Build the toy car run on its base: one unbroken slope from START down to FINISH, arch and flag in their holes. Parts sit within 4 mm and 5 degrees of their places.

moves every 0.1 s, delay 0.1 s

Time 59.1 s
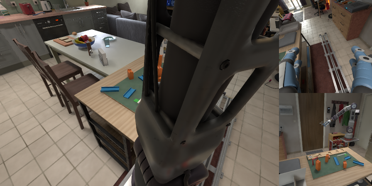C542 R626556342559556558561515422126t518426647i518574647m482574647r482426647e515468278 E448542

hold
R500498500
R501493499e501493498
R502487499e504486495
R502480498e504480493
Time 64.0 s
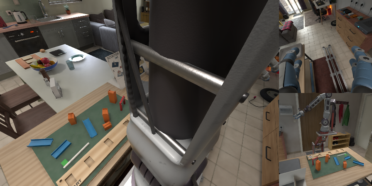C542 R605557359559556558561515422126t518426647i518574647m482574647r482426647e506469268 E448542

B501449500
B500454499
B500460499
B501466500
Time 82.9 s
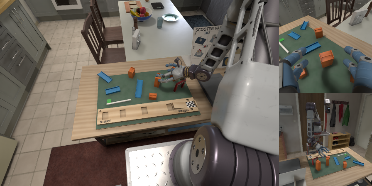C555 R539644391434558548559500581095t518445647i518555647m482556647r482444647e574516343 E492555

R506501505498483496500
R503505504498487497500
R500509504499492498500
R499507502
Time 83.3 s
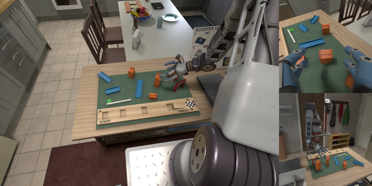C555 R541646393428563529537499593095t518445647i518555647m482556647r482444647e575518344 E492555

R499503501500499500500
hold
hold
R498504500t500502500i500499500m500498500r500501500
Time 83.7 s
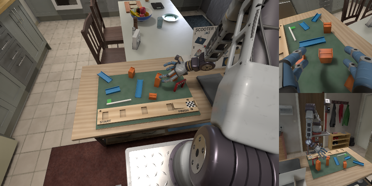C555 R541647394428563528535499594095t518445647i518555647m482556647r482444647e575519345 E492555

R497509501t500505500i500496500m500495500r500505500
R495513503499500499500t500509500i500492500m500491500r500508500
R494515503t500510500i500490500m500489500r500510500
R493518503t500508500i500489500m500489500r500511500
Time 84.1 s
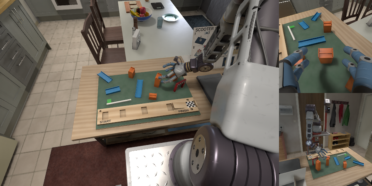C555 R540650394428564527535500594087t518449647i518552647m482551647r482448647e575521346 E492555

R493519503t500505500i500489500m500489500r500512500
R492519503500500499500t500504500i500488500m500489500r500512500
R493517503t500505500i500488500m500489500r500512500
R494514502t500507500i500495500m500495500r500505500
